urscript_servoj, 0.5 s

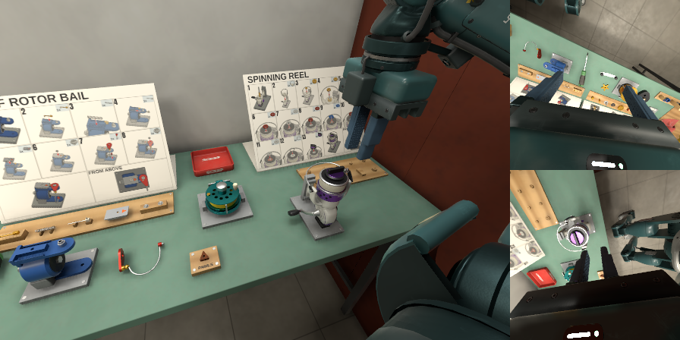R joints 150 79 -114 125 -60 112 153, 286 -333 258, 1 0 -100, -97 23 -1, 22. L joints -9 132 29 91 133 -102 20, 379 365 354, 0 0 -100, 0 100 0, 110. Torso joints 305. Base. Head -29 38. Camera 105 -42 445, 69 -38 -62, -48 -88 0
servoj([2.6242, 1.3807, -1.9852, 2.1847, -1.0472, 1.9601, 2.6685]) # right
rq_move(204) # right
servoj([-0.1577, 2.3011, 0.5062, 1.5966, 2.3162, -1.7747, 0.3575]) # left
rq_move(0) # left
set_torso([0.305])
set_base([0.000, 0.000, 0.0000])
set_head([-0.5039, 0.6669])

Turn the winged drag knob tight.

servoj([2.7260, 1.3638, -2.0096, 2.2207, -0.9473, 1.9835, 2.7388]) # right
servoj([-0.1572, 2.2998, 0.5056, 1.5989, 2.3154, -1.7733, 0.3584]) # left
